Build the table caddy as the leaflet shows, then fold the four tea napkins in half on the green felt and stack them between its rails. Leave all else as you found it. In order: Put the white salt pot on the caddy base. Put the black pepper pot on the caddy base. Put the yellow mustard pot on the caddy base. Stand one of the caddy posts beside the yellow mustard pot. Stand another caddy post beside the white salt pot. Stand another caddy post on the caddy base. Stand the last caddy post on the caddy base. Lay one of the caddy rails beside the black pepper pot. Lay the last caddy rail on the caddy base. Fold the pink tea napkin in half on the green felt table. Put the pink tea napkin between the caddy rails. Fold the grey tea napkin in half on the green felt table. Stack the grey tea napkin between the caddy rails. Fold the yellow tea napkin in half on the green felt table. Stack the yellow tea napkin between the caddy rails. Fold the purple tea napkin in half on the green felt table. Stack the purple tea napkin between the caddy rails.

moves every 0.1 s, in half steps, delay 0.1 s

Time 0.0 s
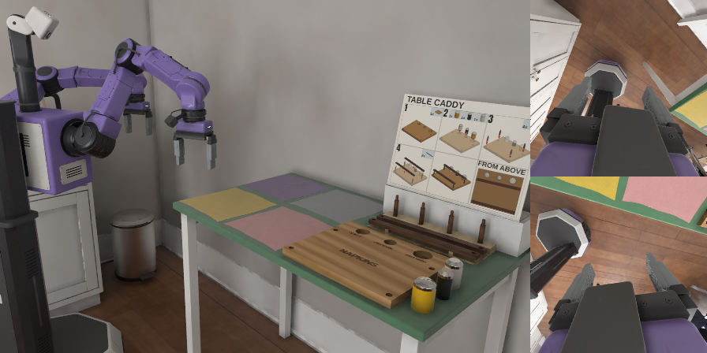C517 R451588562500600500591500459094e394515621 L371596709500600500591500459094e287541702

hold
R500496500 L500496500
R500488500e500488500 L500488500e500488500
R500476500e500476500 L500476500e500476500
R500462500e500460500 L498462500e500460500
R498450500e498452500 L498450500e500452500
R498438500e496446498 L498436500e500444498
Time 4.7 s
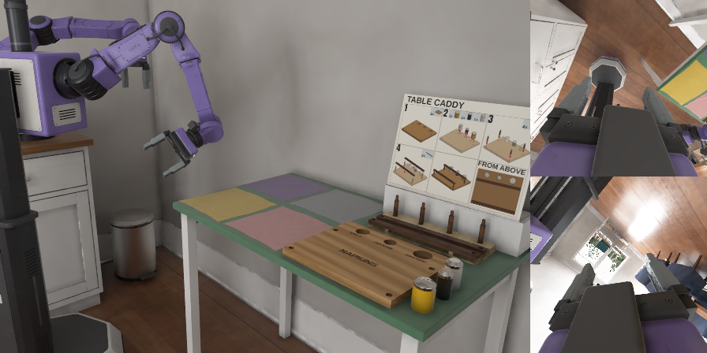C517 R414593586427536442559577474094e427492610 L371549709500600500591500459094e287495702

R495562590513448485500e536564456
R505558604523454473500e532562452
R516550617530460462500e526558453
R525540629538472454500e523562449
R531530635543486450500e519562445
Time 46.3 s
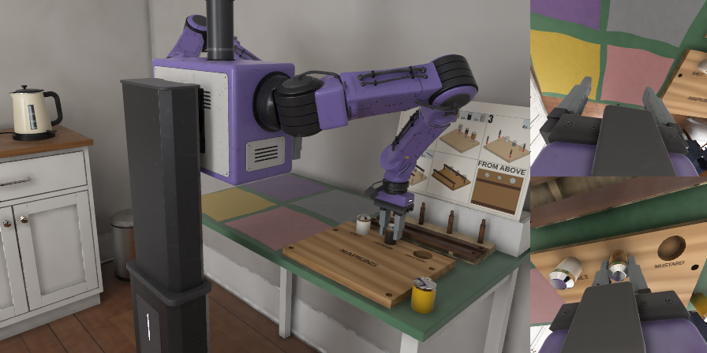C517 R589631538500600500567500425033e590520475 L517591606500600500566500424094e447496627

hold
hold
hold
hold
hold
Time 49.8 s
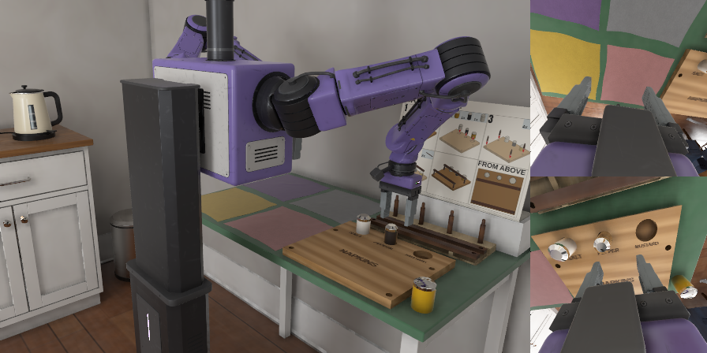C517 R589615526500600501567500425062e588512457 L517591606500600500565500424094e446496627

R499502400498500500503e466538384
R499502400e453554374
R499502400
R495504410
R494504422e402656385
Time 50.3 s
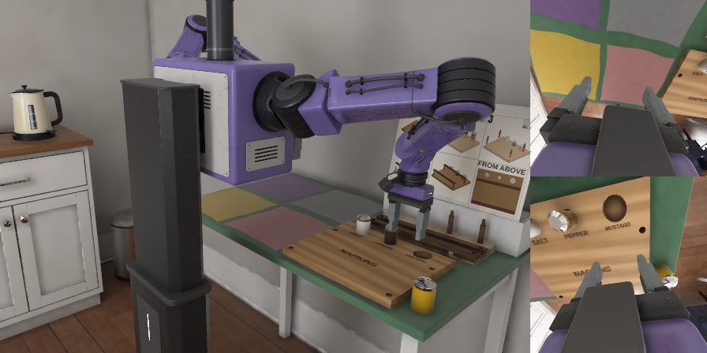C517 R589615505500600501567500425065e579521430 L517591606500600500565500424094e446496627

R494504424498498502503e387662410
R498504414498500500500e372640429
R499504402e369602445
R499504396e374572459
R499506398496500500503e386548468
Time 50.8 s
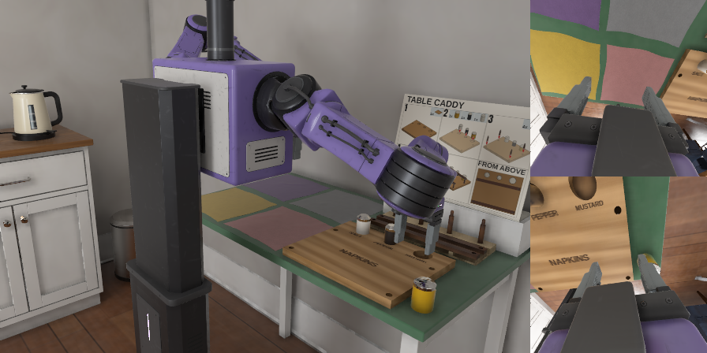C517 R588616487500600502567502426068e554553410 L517591606500600500566500424094e446496627

R501512408e405532479
R500522424e425522488
R501532442e444518493
R500540458e460516498
R501550476e476518503
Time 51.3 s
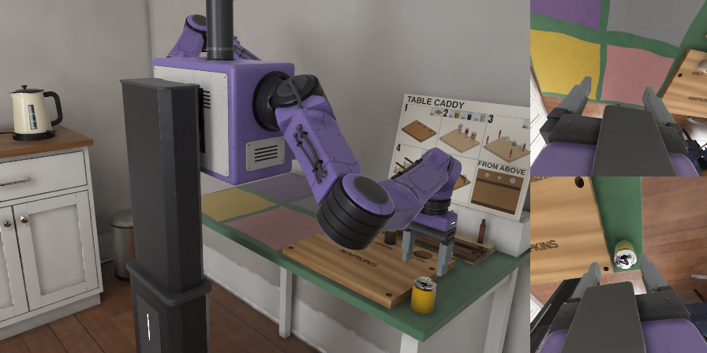C517 R588619469500600501567501426071e533561405 L517591606500600500566500424094e447496627

R499554488
R500552498
R500542500
R500532500
R500522500e504496498
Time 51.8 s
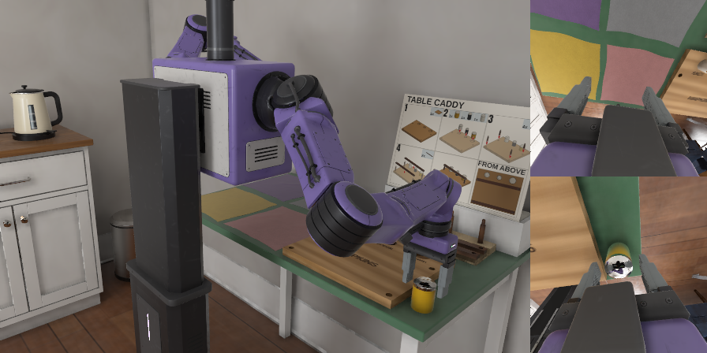C517 R588630466500600500567500426071e530564406 L517591606500600500565500424094e447496627

hold
hold
hold
R500500500
hold
R500500500500500500496
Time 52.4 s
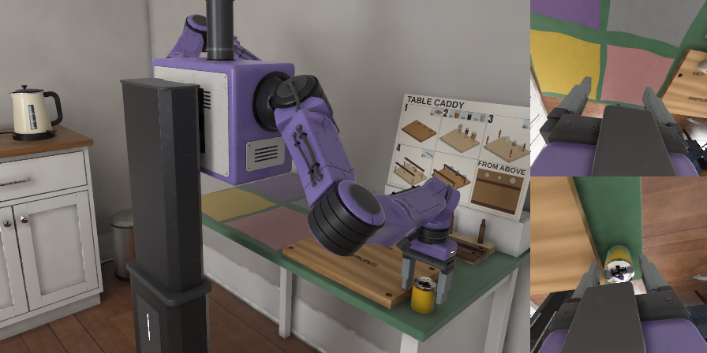C517 R588633466500600500567500426071e531564406 L517591606500600500566500424094e447496627

hold
R500500500500500500496
hold
R500500500500500500496
hold
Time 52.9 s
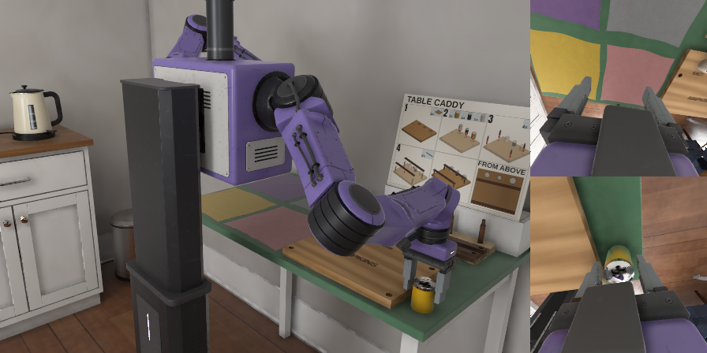C517 R588633466500600500567500426059e531564406 L517591606500600500565500424094e447496627

R500500500500500500496
hold
R500500500500500500496
hold
R500500500500500500496
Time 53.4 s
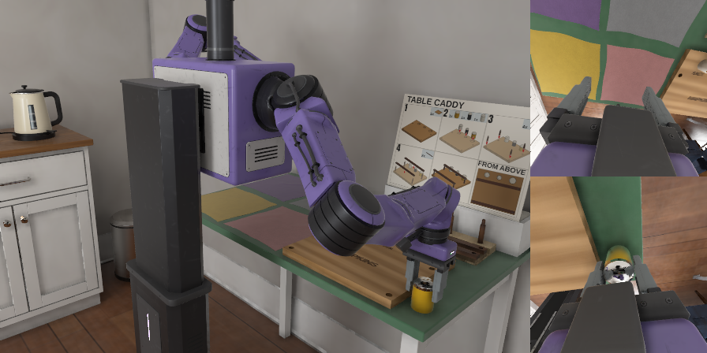C517 R588633466500600500567500426051e531564406 L517591606500600500565500424094e447496627

hold
R500500500500500500496
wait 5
R500492500
R500482500
R500470500
R500460502
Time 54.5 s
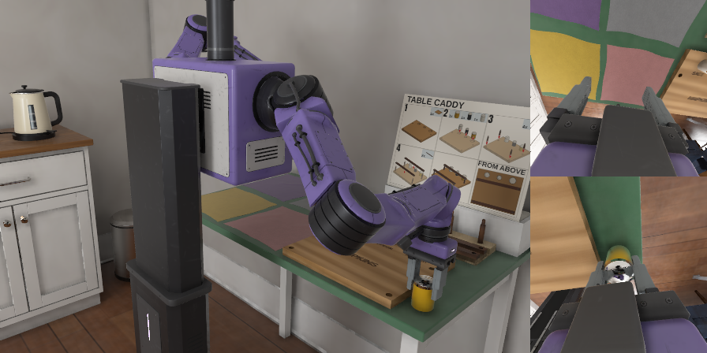C517 R588631466500600500567500426047e531563406 L517591606500600500566500424094e447496627

R503454510e512488497
R507452520e524490501
R512460535
R517468551
R522480569
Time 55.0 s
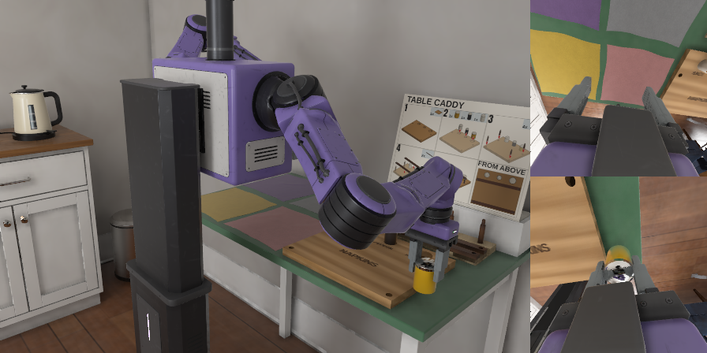C517 R589622470500600500567500426047e535561405 L517591606500600500566500424094e447496627

R526490583e606464529
R529496591e616454540
R529498591e623428550
R526496577e615400554
R525496557502502498500e608352564
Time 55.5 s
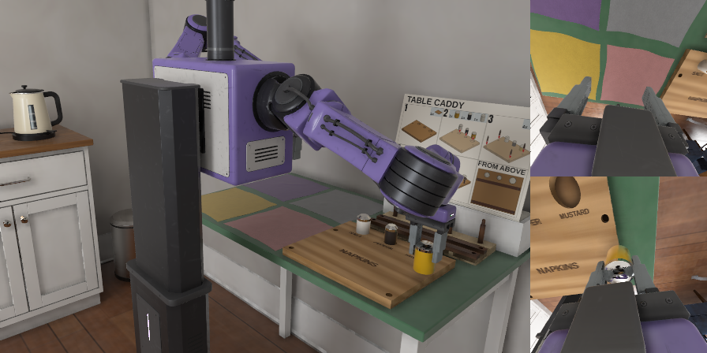C517 R595620488499600499567500426047e559551412 L517591606500600500566500424094e447496627

R523496549e594340581
R523498555e581358598
R522500577e572400616
R527500589
R527502593
